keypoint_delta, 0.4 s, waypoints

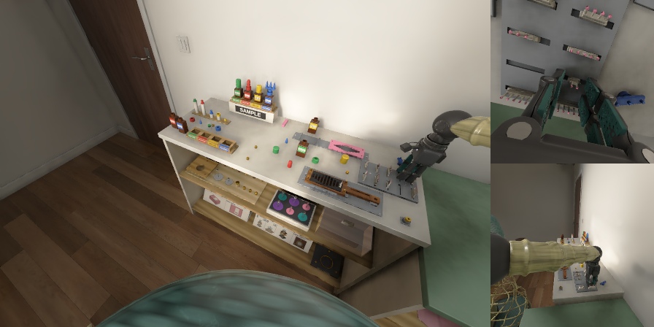R 642 558 494, 0 100 1, 49 -1 87, 34. Base. Head 10 45. Camera 592, 0 71 70, 100 0 0

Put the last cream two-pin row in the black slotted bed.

R500500499514500524488500479 B500500501
